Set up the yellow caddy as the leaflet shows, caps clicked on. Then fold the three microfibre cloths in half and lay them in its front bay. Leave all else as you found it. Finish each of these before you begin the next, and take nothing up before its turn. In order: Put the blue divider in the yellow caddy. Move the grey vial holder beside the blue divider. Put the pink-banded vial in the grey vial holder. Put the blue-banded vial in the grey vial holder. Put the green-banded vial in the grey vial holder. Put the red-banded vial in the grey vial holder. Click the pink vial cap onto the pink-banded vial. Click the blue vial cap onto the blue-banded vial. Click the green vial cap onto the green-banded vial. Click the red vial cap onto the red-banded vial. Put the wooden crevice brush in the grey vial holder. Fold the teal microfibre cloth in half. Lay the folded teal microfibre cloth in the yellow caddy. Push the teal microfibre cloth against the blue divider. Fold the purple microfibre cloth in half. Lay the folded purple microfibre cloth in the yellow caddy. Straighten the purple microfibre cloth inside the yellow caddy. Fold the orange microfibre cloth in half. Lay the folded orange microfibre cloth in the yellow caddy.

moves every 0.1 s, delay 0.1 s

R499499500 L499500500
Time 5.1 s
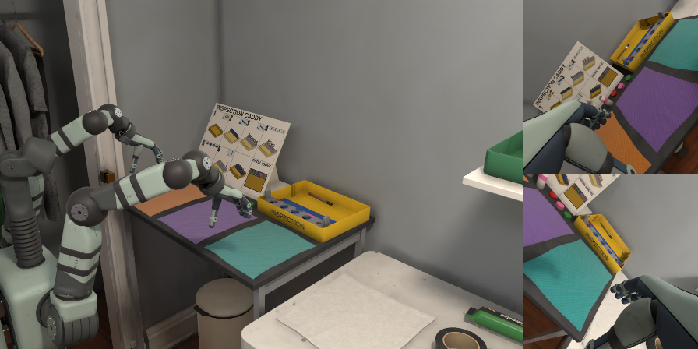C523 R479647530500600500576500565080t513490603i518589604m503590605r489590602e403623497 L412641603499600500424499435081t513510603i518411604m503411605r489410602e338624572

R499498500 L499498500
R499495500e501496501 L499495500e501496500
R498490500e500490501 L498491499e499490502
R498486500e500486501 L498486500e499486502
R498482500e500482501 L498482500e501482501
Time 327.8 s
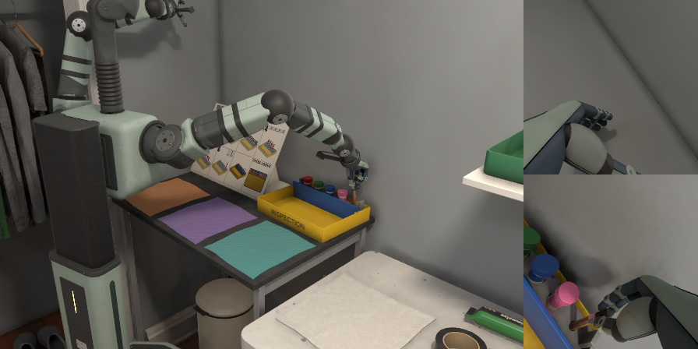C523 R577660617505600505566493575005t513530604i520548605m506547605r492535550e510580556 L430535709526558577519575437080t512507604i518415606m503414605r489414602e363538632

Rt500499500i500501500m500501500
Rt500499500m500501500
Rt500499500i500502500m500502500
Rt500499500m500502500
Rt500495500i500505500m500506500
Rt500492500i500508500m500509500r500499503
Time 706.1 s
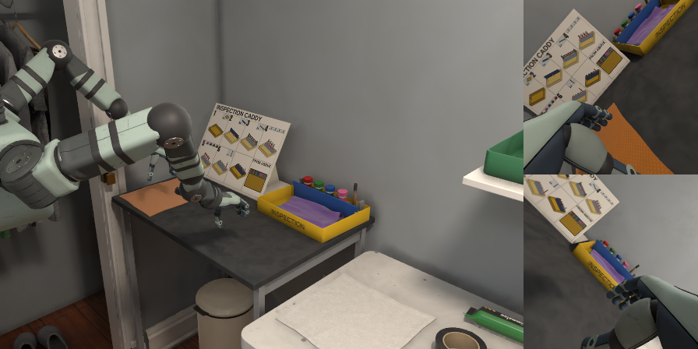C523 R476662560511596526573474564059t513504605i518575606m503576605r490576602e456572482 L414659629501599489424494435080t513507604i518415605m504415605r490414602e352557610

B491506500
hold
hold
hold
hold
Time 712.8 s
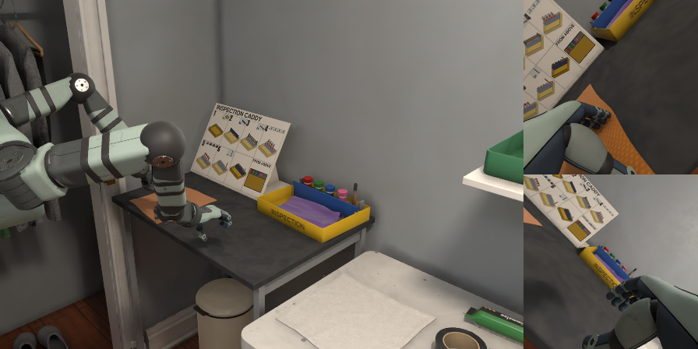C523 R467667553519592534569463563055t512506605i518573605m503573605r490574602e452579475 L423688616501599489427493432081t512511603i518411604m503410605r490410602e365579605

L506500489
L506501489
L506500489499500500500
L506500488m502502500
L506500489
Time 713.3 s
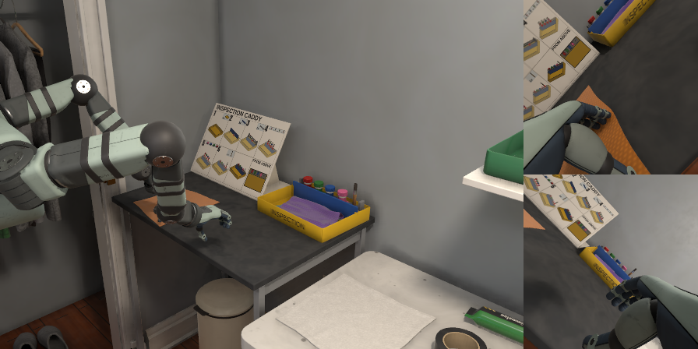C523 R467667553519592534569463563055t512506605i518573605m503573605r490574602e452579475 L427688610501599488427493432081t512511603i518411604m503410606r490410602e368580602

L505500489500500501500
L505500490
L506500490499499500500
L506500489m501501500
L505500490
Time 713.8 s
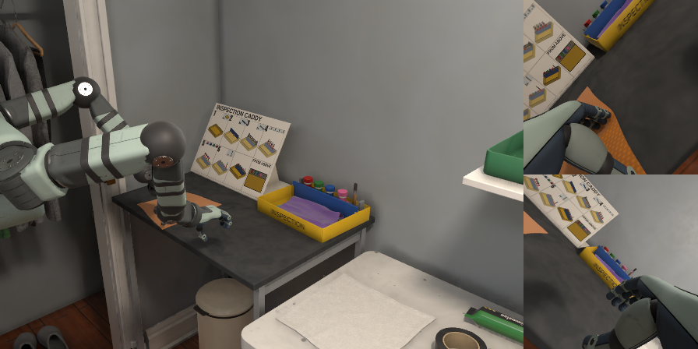C523 R467667553519592534569463563055t512506605i518573605m503573605r490574602e452579475 L431688604501599488428492431081t512511603i518411604m504411605r490410602e371581598

L505500490
L505500490m500501500
L505500490500500500500
L505500489
L506500489
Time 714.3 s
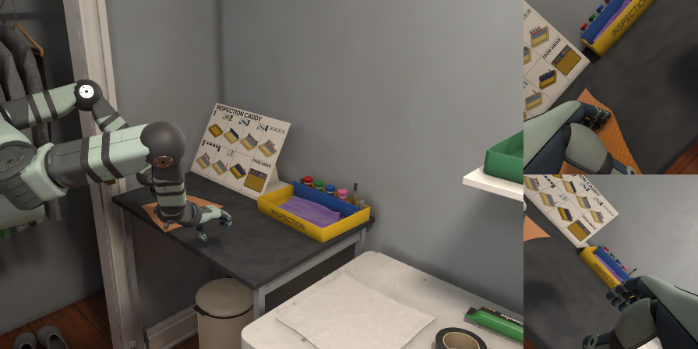C523 R467667553519592534569463563055t512506605i518573605m503573605r490574602e452579475 L434688599501599488429492431081t512511603i518411604m503411605r490410602e374582594

L505500491m501500501
L504500492
L503500493
L503500494499500500500
L501500496
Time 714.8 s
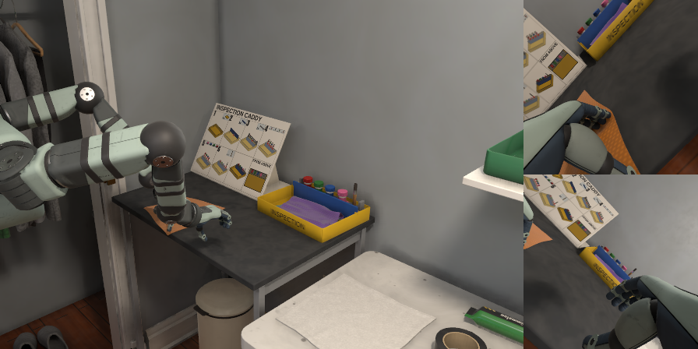C523 R467667553519592534569463563055t512506605i518573605m503573605r490574602e452579475 L437688595501599488429492430081t512511603i518411604m503410605r490410602e376583590

hold
L499501499500500500500m502502501
hold
hold
R496501499501499499500t500498500i500502500m500502500r500502500 L499497500
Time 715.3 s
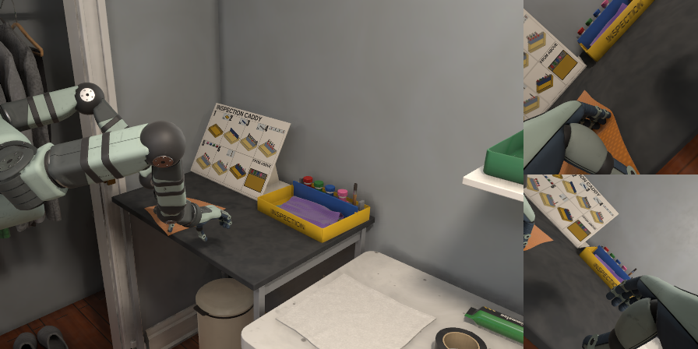C523 R467667553519592534569463563055t512506605i518573605m503573605r490574602e452579475 L438688594501599489429493430081t512511603i518411604m503409606r490410602e376583590

R493503499501498498500 L499493500m502503500
R490505500501498498500t500496500i500504500m500504500r500504500 L498488501m501502500
R487505504501499498500t500498500i500501500m500502500r500501500 L497484501m499499499
R483505508501499499500t500496500i500504500m500504500r500503500 L496482502500500499500
R482504510501500499500t500498500i500502500m500502500 L494481504501500498500
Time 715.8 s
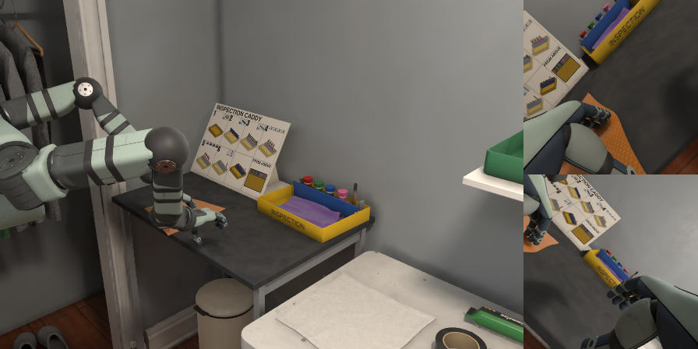C523 R463670554520591536566460564061t512502605i518576605m503576605r490577602e453582477 L438683594501599488429492430081t512511603i518411604m504411605r490410602e375580590

R482505511501500499500t500496500i500504500m500504500r500504500 L489484507502500497500
R481505511501499499500t500498500i500502500m500502500r500502500e501512516 L485487509504500496500
R482505511501499499500t500496500i500504500m500504500r500504500 L482489510504500495500
R482504511501500499500t500498500i500502500m500502500r500502500 L482489510504500494500
R482504512501500499500t500497500i500503500m500504500r500503500 L482490510504501494500
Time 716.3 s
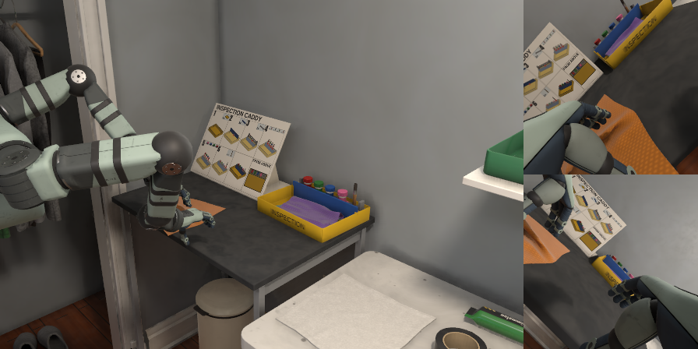C523 R454673560521590538565458564071t512497605i518582606m503581606r490582602e453587485 L431675599508599494429501430081t512511603i518411604m504410605r490410602e371571593

R482504513r500502500 L482490511505501495500
R484504513t501497500i500502500m500503500r500503500 L482490511505500495500
R484504513i500502500 L482492511504500495500
R483503513t500498500m500502500r500502500 L482497511504500495500
R483503513500500499500t500498500i500502500m500502500r500502500e498517507 L481502512504500496500
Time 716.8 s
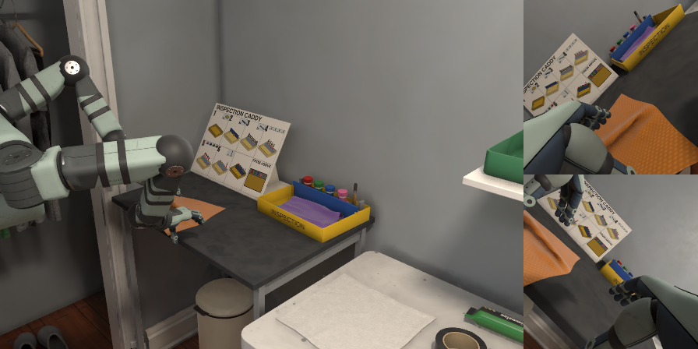C523 R445675567521590538565458563079t513493604i518586605m503585606r489585602e452592494 L422670605518598502429515431081t512511603i518411604m504410605r490410602e365566596

R484504513r500502500 L481504512503500496500
R484504513t500498499i500502499m500502499r500502500 L481504512503500495500
R483503513r500502500 L481504512504500495500
R483504513t500499500i500502499m500501500r500501500 L481504512504500496500
R484504513t500498500i500504499m500502501r500502500 L482504511504500496500
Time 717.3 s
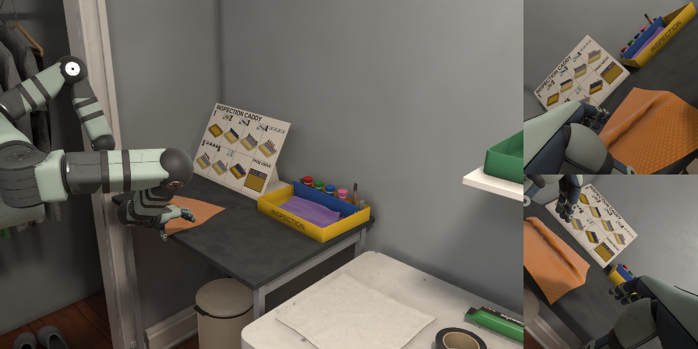C523 R436677575522590538565457563080t513491604i518585606m503587605r489588602e451601498 L413672612526596509431525433081t512511603i518411604m504410605r490410602e362567601

R484504513t500501500i500503499m500499500r500499500 L482504511504500495500
R484504513t500499500i500504499m500501500r500501500 L482507511503501495500
R485505513i500503499m500501500 L484510510503501496500
R484507513 L487513509504500496500
R485508512 L489516507503500497500
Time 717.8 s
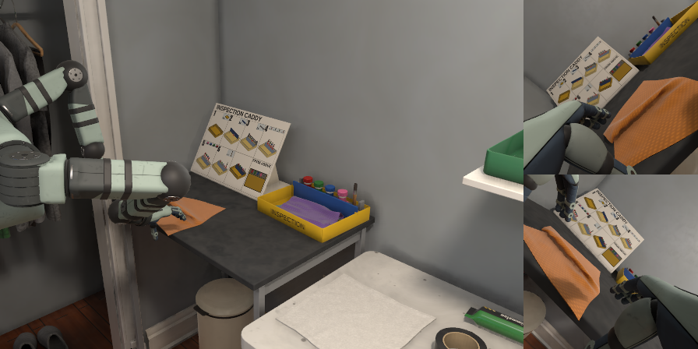C523 R428680582522590538565457563080t513490603i518588604m503589605r489590602e449611503 L404676618534593515433535435081t512511603i518411604m504410605r490410602e361571606

R487507511 L491515505503500497500
R489506509 L493512504503500497500
R492504506 L494510503502500498500
R493503504 L495507502501500499500
L497503501
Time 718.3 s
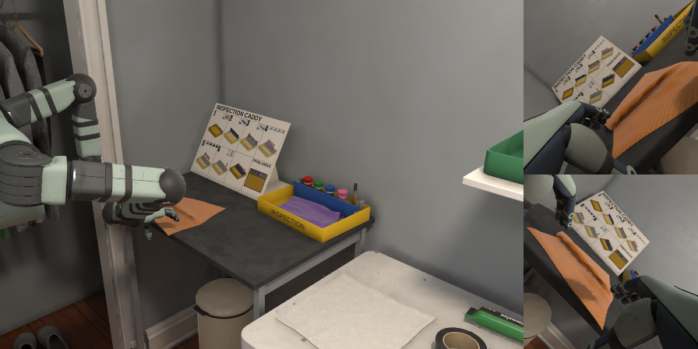C523 R422684587522590538565457563080t513490603i518589604m503589605r489590602e445617509 L400684621538590520435541437081t512511603i518411604m504410605r490410602e366580604

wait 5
R500500499
hold
hold
hold
R499501499 L499501499
R499502499 L499503499
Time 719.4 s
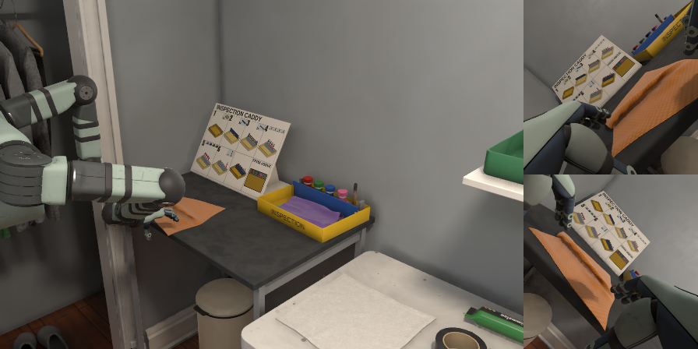C523 R422684588522590538565457563080t513490603i518589604m503589605r489590602e444617510 L400684621538590520435542437081t512511603i518411604m504410605r490410602e367581603

R499504500 L499505500
R499505500 L500506500
R499507500 L500508499500500499500
R499508500 L499509499
R499508500 L499509499
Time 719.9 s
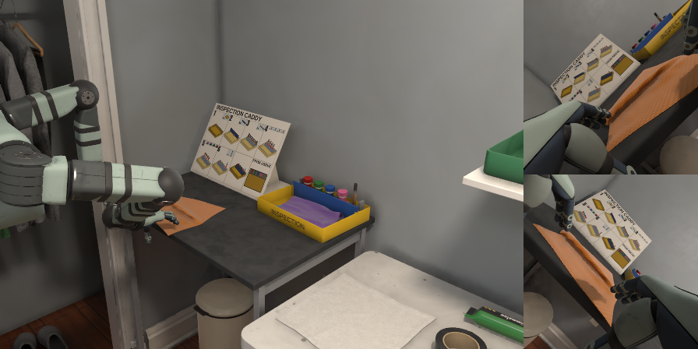C523 R422688588522590538565457563080t513490603i518589604m503589605r489590602e443617512 L400688621539590520435542437081t512511603i518411604m504410605r490410602e368584603

R499508499 L499509499
R499508499 L499508499
R499506500 L499507499
R499504500 L499505500501500500500
R499503499 L499503500
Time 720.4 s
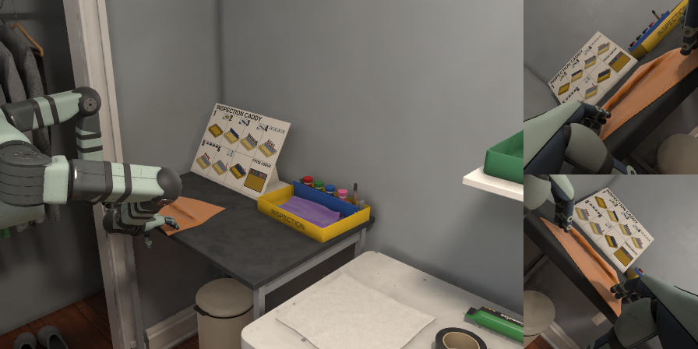C523 R422692588522590538565457563080t513490603i518589604m503589605r489590602e442618514 L400693621539590520435542437081t512511603i518411604m504410605r490410602e369589604

L500501499
hold
hold
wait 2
R499501500 L499500499
L499501499
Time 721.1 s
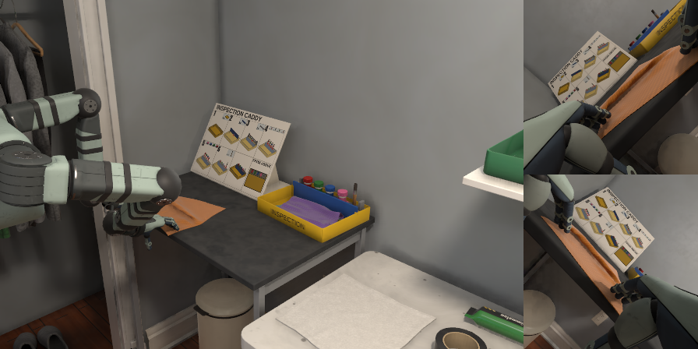C523 R421692588522590538565457563080t513490603i518589604m503590605r489590602e441618515 L400693621539590521435543437081t512511603i518411604m504410605r490410602e369591604

R499501499
hold
L500501500
R500501500
L500501499
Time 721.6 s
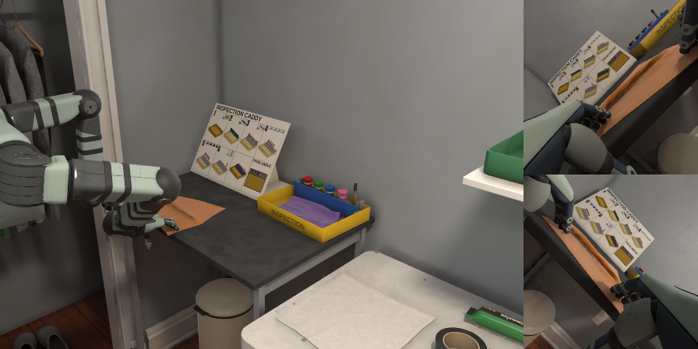C523 R421693588522590538565457563080t513490603i518589604m503590605r489590602e441619515 L400694621539590521435543437081t512511603i518411604m504410605r490410602e369591604

Rm501499500
hold
L499501500
Rm501498500 Lm500501501
R499501499 L499500498
Rm500498501 L497500497
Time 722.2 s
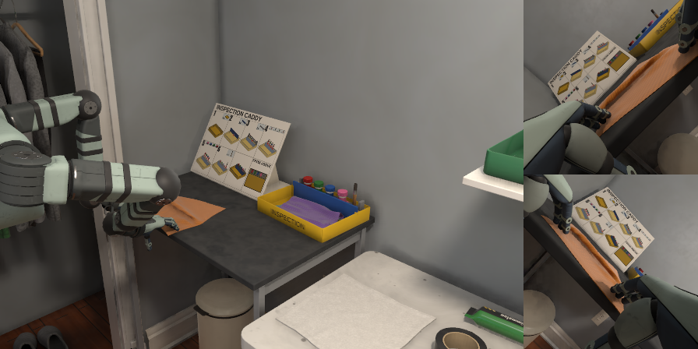C523 R421693588522590538565457563080t513489603i518589604m503590605r489590602e441619515 L400695621539590521435543437081t512511603i518411604m504410605r490410602e369592604

R498500499 L496500496
R498500498500499501500 L495501496
R498501498m501497501 L494500495m500504501
R498500498m501496501 L494500495
L495500496
